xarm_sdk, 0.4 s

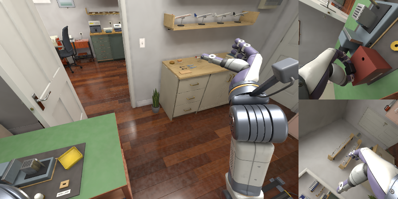R 540 -69 665, 73 66 17, 63 -75 20, 96, tips 15 -12 123, 21 106 124, 4 106 125, -13 107 122, -28 104 102. L 26 760 117, -23 35 -91, -83 -55 0, 32, tips 15 -24 124, 23 -71 125, 6 -71 126, -10 -42 56, -22 -42 50. Base. Camera 132 25 778, 74 23 -63, 30 -96 0
right.set_servo_cartesian([540.3, -68.5, 664.6, 49.0, -74.7, 172.3])
right.set_gripper_position(850)
right.move_thumb(14.9, -12.0, 123.1)
right.move_index(21.1, 105.7, 124.2)
right.move_middle(3.9, 106.3, 125.3)
right.move_ring(-12.6, 106.7, 121.6)
right.move_little(-28.1, 104.4, 102.2)
left.set_servo_cartesian([26.4, 760.4, 116.5, -179.9, 24.5, -56.4])
left.set_gripper_position(283)
left.move_thumb(15.0, -23.6, 124.3)
left.move_index(23.3, -70.5, 125.1)
left.move_middle(6.0, -70.5, 125.6)
left.move_ring(-10.0, -42.4, 55.9)
left.move_little(-21.8, -42.2, 50.5)
base.move(0.0, 0.0, 0.0)

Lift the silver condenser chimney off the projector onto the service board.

right.set_servo_cartesian([540.4, -68.2, 664.9, 49.1, -74.7, 172.3])
left.set_servo_cartesian([40.1, 757.0, 156.6, -179.8, 24.8, -56.4])
left.set_gripper_position(529)
left.move_thumb(14.9, -8.8, 124.3)
left.move_index(23.4, -83.7, 125.3)
left.move_middle(6.0, -84.2, 125.6)
left.move_ring(-9.9, -41.2, 62.9)
left.move_little(-21.4, -40.4, 55.3)
base.move(-0.1, 0.1, 0.0)
